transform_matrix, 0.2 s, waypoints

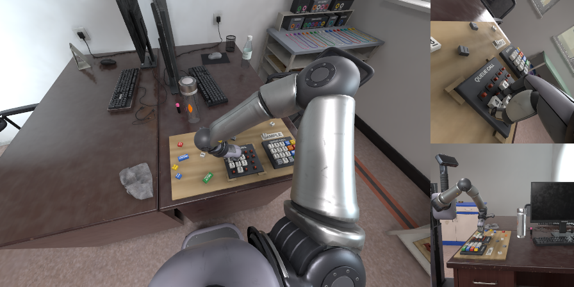R 386 -143 51, 0 0 -100, -2 -100 0, 9, tips 13 23 104, 13 52 106, 6 37 54, -8 35 49. Base. Camera 121 -17 572, 56 -13 -82, -22 -97 0
matrix: 1.000 -0.019 -0.001 0.386 -0.019 -1.000 -0.002 -0.143 -0.001 0.002 -1.000 0.051; gripper: 0.009; thumb: 0.013 0.023 0.104; index: 0.013 0.052 0.106; middle: 0.006 0.037 0.054; ring: -0.008 0.035 0.049
base: 0.000 0.000 0.000

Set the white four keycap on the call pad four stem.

matrix: 1.000 -0.024 -0.001 0.386 -0.024 -1.000 -0.001 -0.143 -0.001 0.001 -1.000 0.056; gripper: 0.017; thumb: 0.013 0.017 0.104; index: 0.013 0.060 0.105; middle: 0.006 0.037 0.055; ring: -0.008 0.035 0.050
base: 0.000 -0.001 0.000
